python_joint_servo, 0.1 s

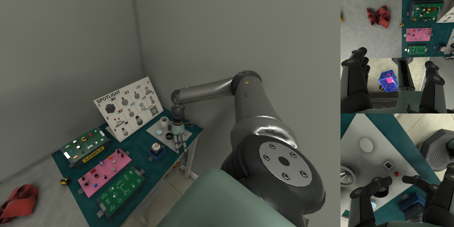R joints 95 69 -120 100 -67 1 -28, 442 -439 27, -6 3 -100, -84 54 6, 20, tips 0 -20 129, 23 103 129, 0 18 131, -23 103 129. L joints 150 5 -145 70 -83 69 -143, 564 176 503, 0 0 -100, 0 -100 0, 126, tips 0 76 145, 23 -74 147, 0 -74 147, -23 -74 147. Torso joints 745. Base. Head -44 41. Camera 116 -61 680, 54 -53 -65, -69 -72 0
right.servo_j([1.665, 1.204, -2.091, 1.743, -1.169, 0.014, -0.480])
right.gripper.move(0.020)
right.move_thumb(0.000, -0.020, 0.129)
right.move_index(0.023, 0.103, 0.129)
right.move_middle(0.000, 0.018, 0.131)
right.move_ring(-0.023, 0.103, 0.129)
left.servo_j([2.616, 0.092, -2.537, 1.213, -1.448, 1.210, -2.505])
left.gripper.move(0.126)
left.move_thumb(0.000, 0.076, 0.145)
left.move_index(0.023, -0.074, 0.147)
left.move_middle(0.000, -0.074, 0.147)
left.move_ring(-0.023, -0.074, 0.147)
torso.move(0.745)
base.move(0.000, 0.000, 0.000)
head.move(-0.768, 0.710)

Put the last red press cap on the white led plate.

right.servo_j([1.662, 1.203, -2.091, 1.744, -1.167, 0.014, -0.479])
right.move_thumb(0.000, -0.019, 0.129)
right.move_ring(-0.023, 0.102, 0.129)
